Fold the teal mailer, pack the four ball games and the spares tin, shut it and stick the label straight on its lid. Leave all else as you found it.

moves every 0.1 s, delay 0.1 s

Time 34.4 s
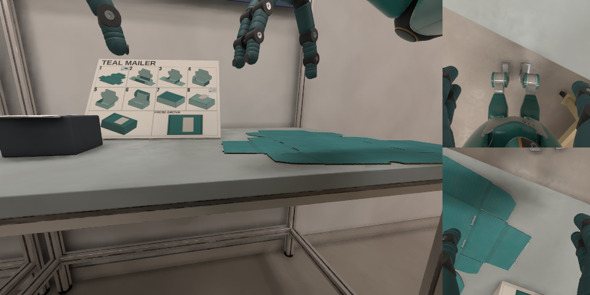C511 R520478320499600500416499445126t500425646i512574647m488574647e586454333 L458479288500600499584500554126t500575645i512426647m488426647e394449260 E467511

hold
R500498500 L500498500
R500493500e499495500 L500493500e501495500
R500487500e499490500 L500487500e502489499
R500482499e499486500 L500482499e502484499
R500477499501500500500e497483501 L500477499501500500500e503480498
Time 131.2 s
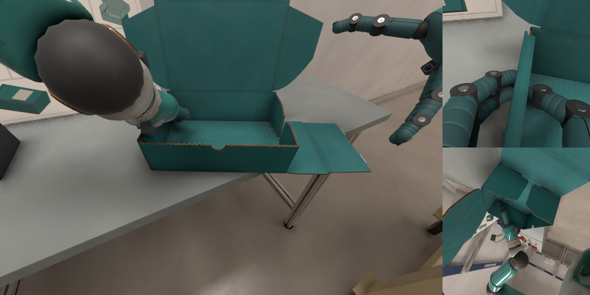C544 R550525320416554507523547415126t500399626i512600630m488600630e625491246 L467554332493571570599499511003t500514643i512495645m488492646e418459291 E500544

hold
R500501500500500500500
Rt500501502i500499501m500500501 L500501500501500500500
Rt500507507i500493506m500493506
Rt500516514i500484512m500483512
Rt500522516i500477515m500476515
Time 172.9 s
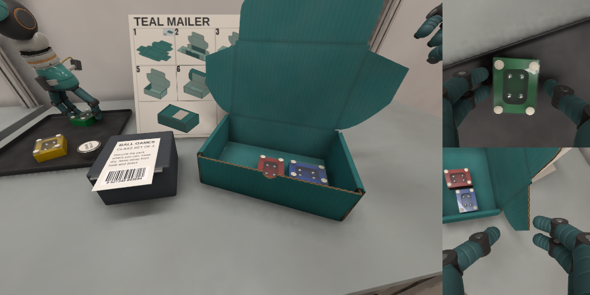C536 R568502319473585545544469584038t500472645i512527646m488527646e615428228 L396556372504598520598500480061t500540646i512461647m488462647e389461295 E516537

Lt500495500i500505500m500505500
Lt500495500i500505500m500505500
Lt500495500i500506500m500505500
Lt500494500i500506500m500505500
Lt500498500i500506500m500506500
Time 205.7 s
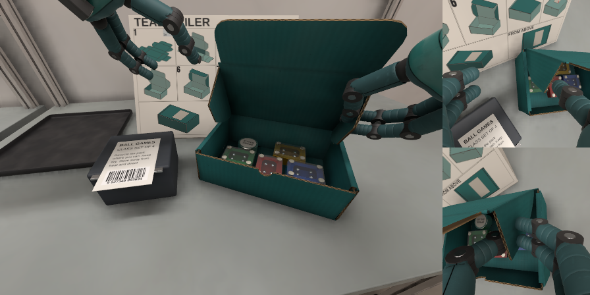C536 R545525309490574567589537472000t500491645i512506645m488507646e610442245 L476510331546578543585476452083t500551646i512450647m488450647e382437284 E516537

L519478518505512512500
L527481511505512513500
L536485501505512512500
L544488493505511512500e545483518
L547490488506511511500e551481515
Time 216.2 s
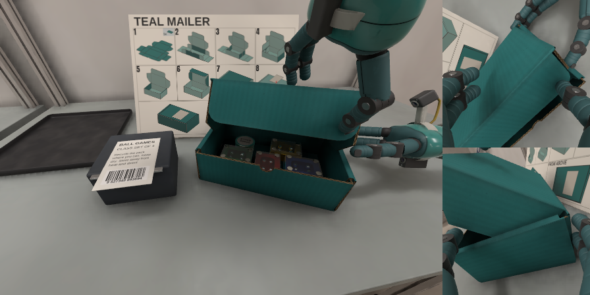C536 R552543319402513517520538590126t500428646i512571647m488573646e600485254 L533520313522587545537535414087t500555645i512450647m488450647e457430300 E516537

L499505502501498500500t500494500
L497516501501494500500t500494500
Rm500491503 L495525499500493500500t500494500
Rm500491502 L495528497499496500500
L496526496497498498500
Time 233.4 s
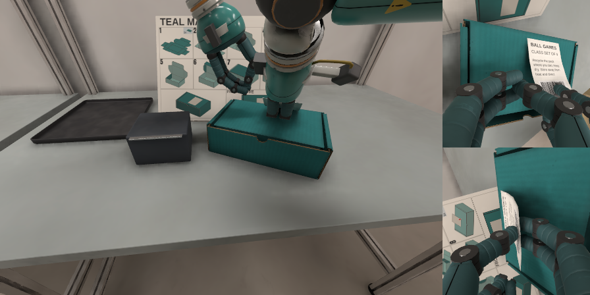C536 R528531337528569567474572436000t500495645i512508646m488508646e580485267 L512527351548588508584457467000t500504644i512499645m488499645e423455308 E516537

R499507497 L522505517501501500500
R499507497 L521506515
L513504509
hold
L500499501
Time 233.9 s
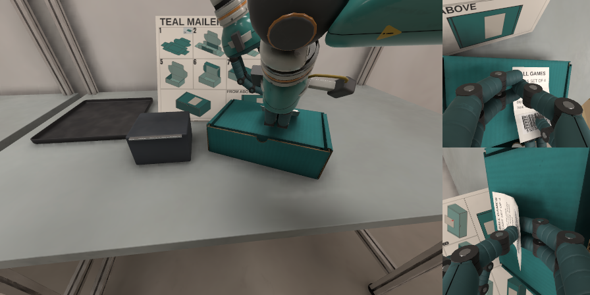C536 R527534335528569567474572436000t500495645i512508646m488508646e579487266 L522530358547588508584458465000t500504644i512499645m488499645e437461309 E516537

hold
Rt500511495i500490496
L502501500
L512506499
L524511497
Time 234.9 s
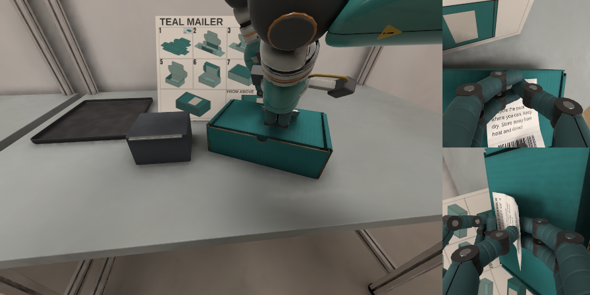C536 R527534336528569567474572436000t500495645i512508646m488508646e580487266 L535538357548588508584458465000t500504644i512499645m488499645e449467307 E516537

hold
Lm500508496
L500504500
hold
L500506500
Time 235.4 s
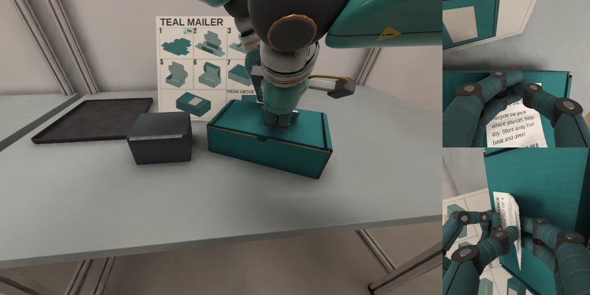C536 R527534336528569567474572436000t500495645i512508646m488508646e580487266 L535540357548587508584458465000t500504644i512499645m488501644e450469307 E516537

L500507500
L500508499
hold
L501509499
hold
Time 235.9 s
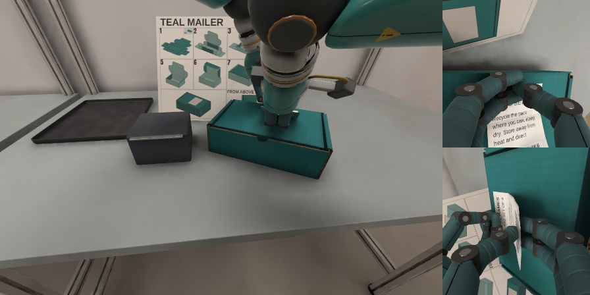C536 R527534336528569567474572436000t500495645i512508646m488508646e580487266 L535540357548587509584458465000t500504644i512499645m488502643e450469307 E516537

hold
Rt500508496i500492496m500494498 L501508499
Rt500503499i500497499m500498499 L501509499
Rt500499500i500501500m500501500
Rt500498500i500502500m500502500
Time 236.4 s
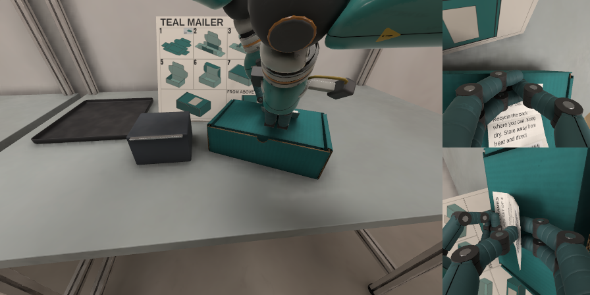C536 R527534336528569567474572436000t500495645i512508647m488508646e580487267 L535540357548587508584458465000t500505644i512499645m488503642e450469307 E516537

Rt500497500i500503500m500504500
Rt500496500i500504500m500505500
Rt500489500i500509499m500511500
Ri500509499m500511500
Ri500507499m500511500
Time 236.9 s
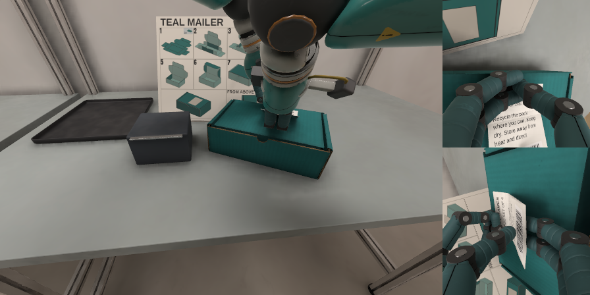C536 R527534336528569567474572436008t500489645i512514647m488514646e580487267 L535540357548587508584457465000t500505644i512499645m488503642e450470307 E516537

Ri500504500m500508500
R499500498
R497500492i500499500e500493503
R494500486e500488504
R492499482i500497499m500502499e499491503
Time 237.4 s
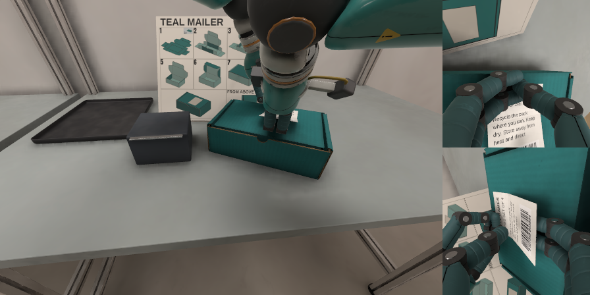C536 R527534335528569567474573436024t500482645i512523647m488523647e580486267 L535540357548587508584457465000t500505644i512499645m488504642e450469307 E516537

R490499481i500496499m500501499e498491503
R492501481m500495500e498489504
R494501484499500500500i500498500m500493500e497492503 L499509500
R494502485e497493503
R493502484i500499501m500496500e495489505 L499510500
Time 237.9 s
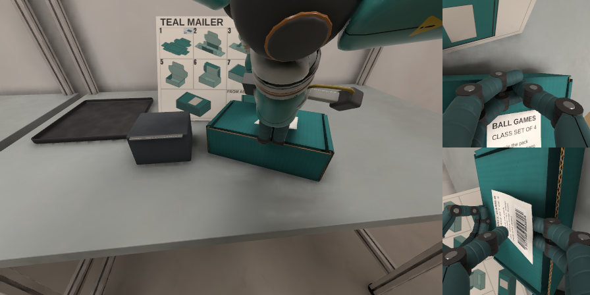C536 R523534325528569567474572436021t500482645i512519646m488521646e579481269 L535540357548587508583457465000t500505644i512499645m488504642e450470307 E516537

R493505483e493488506
R493509482e491490505
R493514482e490493505
R494518485e489497504
R497525492e492507502
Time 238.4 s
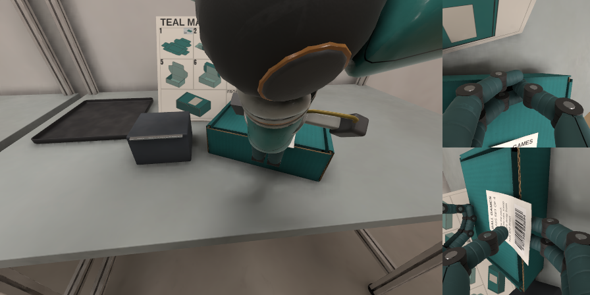C536 R519538316527569567474572436018t500482645i512518647m488517646e575476271 L535540357548587508583457465000t500505644i512499645m488504642e450470307 E516537

R501528502e495513499
R504523510
R507516514 L499511500
R506507512499500501500i500499500
R504503507
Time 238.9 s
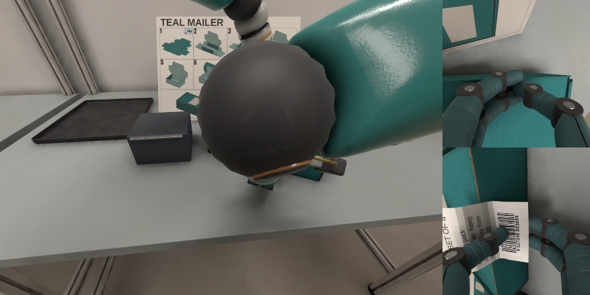C536 R519549316527569567474572436018t500484644i512519647m488519647e572480271 L535541357549587509583457465000t500505644i512499645m488504642e450470307 E516537

Rt500496502
Rt500495503i500496499m500496499
Rt500494503
Rt500498501i500494498
R502501503t500504499i500491497m500492497
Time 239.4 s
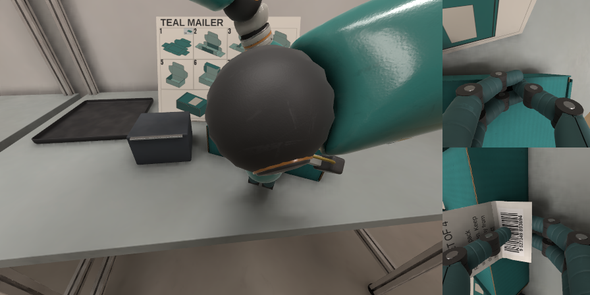C536 R519550317527570567474572436017t500486644i512520648m488520647e573480271 L535541357549587509583457465000t500505644i512499645m488504642e450470308 E516537

R501501502t500508497i500487495m500488496
hold
Rt500509497i500488496
hold
hold
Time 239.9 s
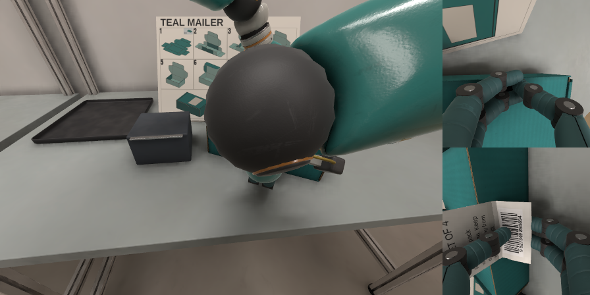C536 R519550317527569567474572436015t500485643i512517646m488517646e573480271 L535541357549587509583457465000t500505644i512499645m488504642e450470308 E516537

hold
hold
hold
hold
hold
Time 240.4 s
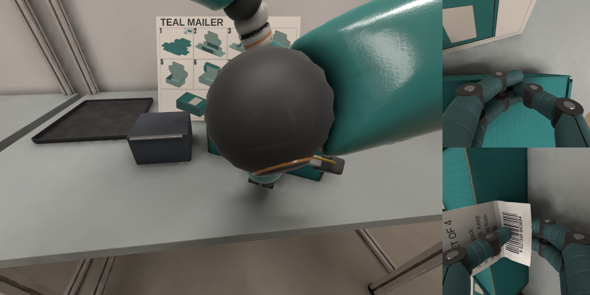C536 R519550317527570567474572436011t500486643i512514645m488514645e573480271 L535540357549587509583457465000t500505644i512499645m488504642e450470307 E516537

hold
Ri500496499m500496499
hold
hold
hold
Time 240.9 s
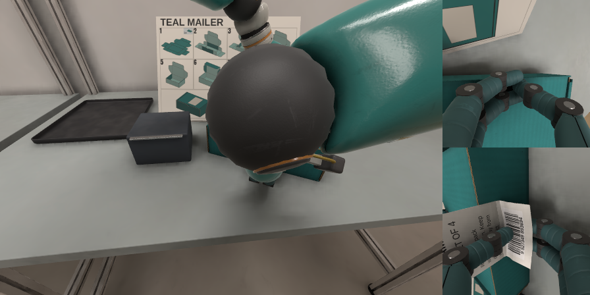C536 R519550317527570567474572436006t500488643i512510644m488511644e573480271 L535541357549587509583457465000t500505644i512499645m488504642e450470307 E516537

Rt500504499i500495499m500495499
R499500499t500503500i500495499
R499499497m500496499
R498499496t500504500i500495499m500496499
R498498496t500505499m500495499
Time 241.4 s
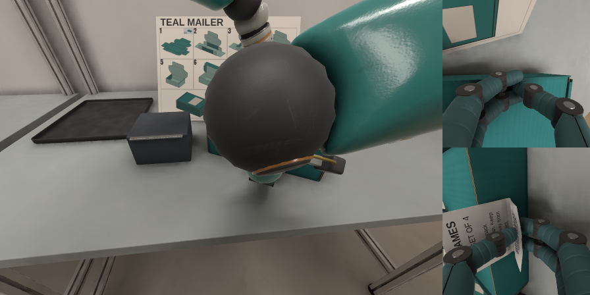C536 R519549316527570566473572436000t500493642i512507644m488508644e573480271 L535541357549587509583457465000t500505644i512499645m488504642e450470307 E516537

R498498496i500495498
R499498496t500506498i500494498m500494498
R498499496i500493498m500493498
R498499497i500493497
R498498496t500507497
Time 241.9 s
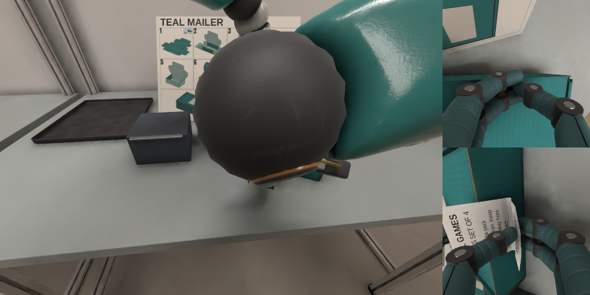C536 R518548313527570566473572436000t500494643i512507645m488507645e572480271 L535541357549587509583457465000t500505644i512499645m488504642e450470307 E516537

R499498496i500492497m500493497
R498498496i500493497
hold
hold
hold
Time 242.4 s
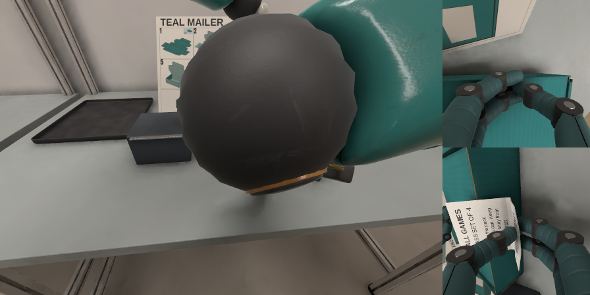C536 R517547311527570566473572436000t500494643i512506645m488507645e572480271 L535541357549587509583457465000t500505644i512499645m488504642e450470307 E516537

R501489502
R502477504
R503472506e504479503 L498510500
R503471506 L498509500
R502469507500500499500 L496505500
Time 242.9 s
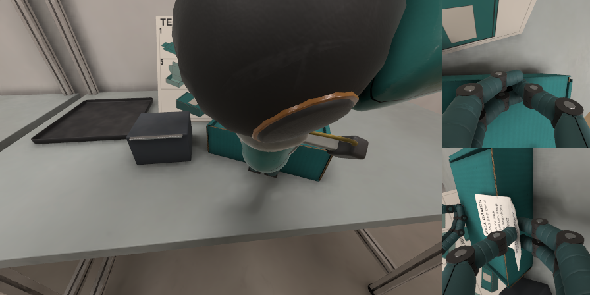C536 R517539312527570566473572436000t500494643i512506645m488507645e573474272 L535540357549587509583457465000t500505644i512499645m488504642e450470307 E516537

R503467509 L495500501
R504467511 L492494502
R506468515 L491489503
R509475523 L489488502
R513483530 L485490501
